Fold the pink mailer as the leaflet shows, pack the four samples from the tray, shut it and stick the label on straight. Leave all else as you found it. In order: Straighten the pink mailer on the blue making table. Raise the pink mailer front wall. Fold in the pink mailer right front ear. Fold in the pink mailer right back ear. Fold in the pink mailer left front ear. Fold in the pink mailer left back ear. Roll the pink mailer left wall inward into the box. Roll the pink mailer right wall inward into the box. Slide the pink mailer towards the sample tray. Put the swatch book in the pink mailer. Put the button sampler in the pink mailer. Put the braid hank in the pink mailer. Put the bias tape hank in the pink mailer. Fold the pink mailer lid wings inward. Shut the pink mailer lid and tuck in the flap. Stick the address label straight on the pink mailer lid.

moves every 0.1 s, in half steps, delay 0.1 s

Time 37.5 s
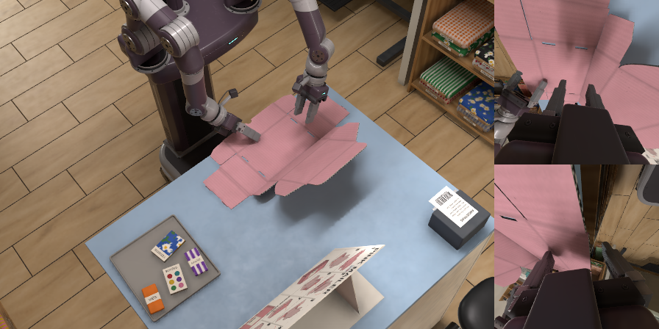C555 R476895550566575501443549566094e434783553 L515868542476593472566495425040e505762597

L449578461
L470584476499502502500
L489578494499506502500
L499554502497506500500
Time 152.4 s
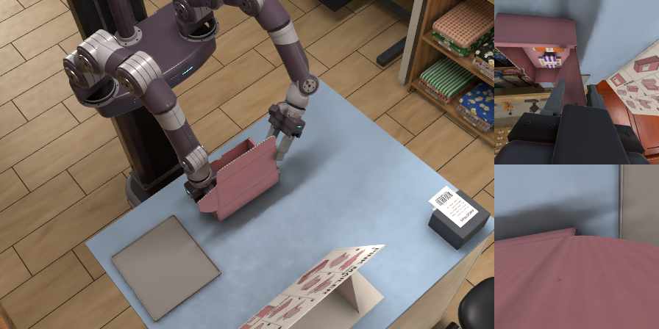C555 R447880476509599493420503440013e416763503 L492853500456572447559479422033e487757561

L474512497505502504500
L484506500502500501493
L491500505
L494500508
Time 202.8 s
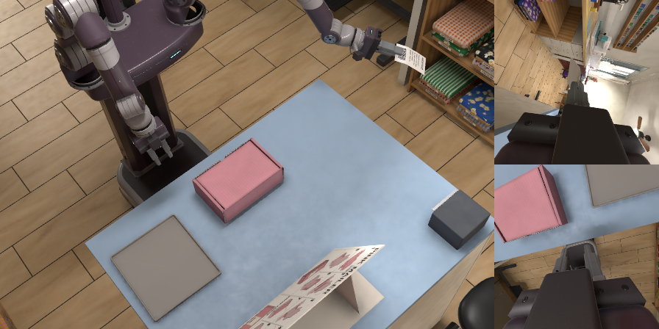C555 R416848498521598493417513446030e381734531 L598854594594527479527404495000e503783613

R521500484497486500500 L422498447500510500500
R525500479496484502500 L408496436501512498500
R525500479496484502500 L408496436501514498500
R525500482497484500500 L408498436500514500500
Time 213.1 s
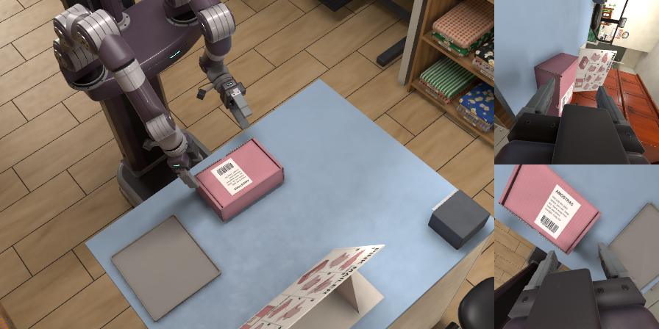C555 R439851487527596499491502400080e393746523 L477861540548528417515404476081e459783565

R448458454500516503500 L572436548500488500500
R466474472499510502500 L542460530
L515484510
R497498497
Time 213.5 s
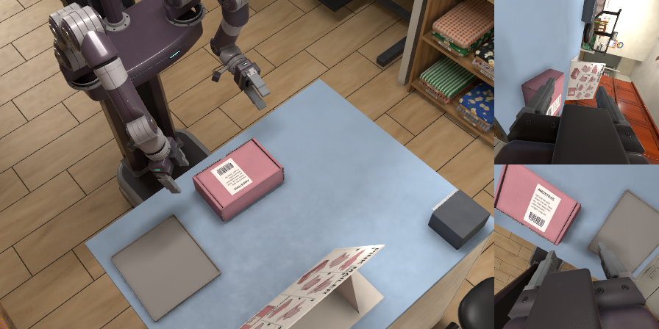C555 R430844479527596497481502402080e385742521 L489850548553528420516404477081e472769580

L500500500
hold
hold
R497498503
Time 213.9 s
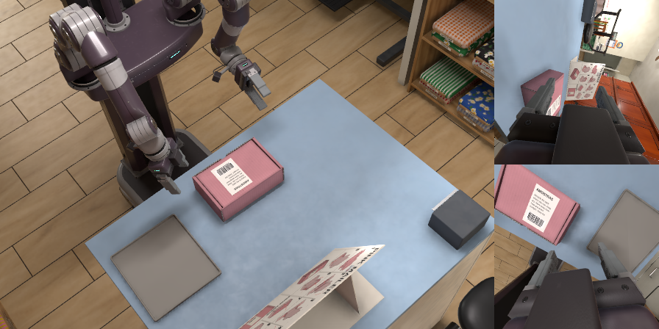C555 R430845478527596497481502402080e385742521 L489850548554528420516404477081e472769580

L497500503
hold
hold
hold
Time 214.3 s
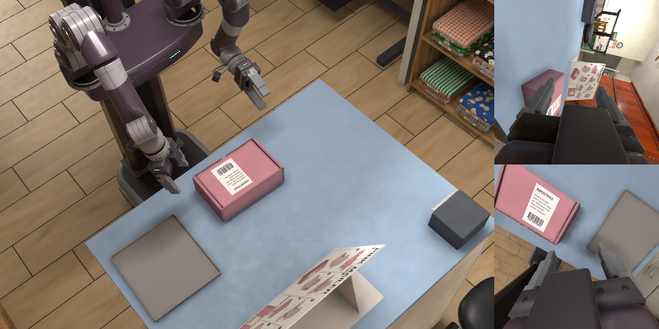C555 R430845479526596497481502402080e385742521 L489851548554528420516404477081e472769580

hold
hold
hold
hold
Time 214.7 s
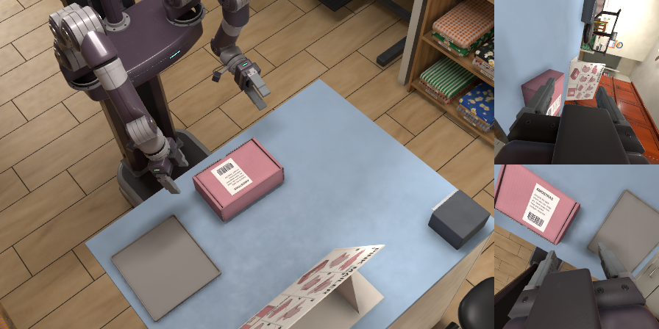C555 R430845479526596497481502402080e385742521 L489851548554528420516404477081e472769580

hold
hold
hold
hold
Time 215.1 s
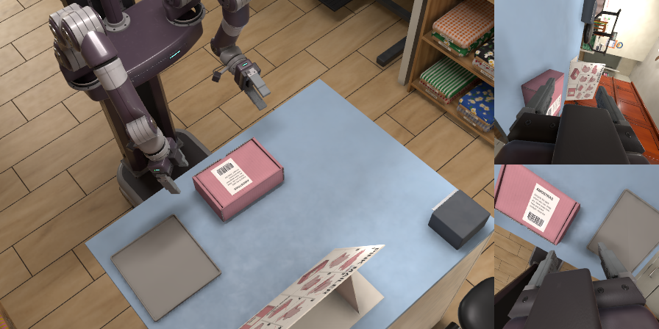C555 R430845479526596497481502402080e385742521 L489851548554528420516404477081e472769580

done
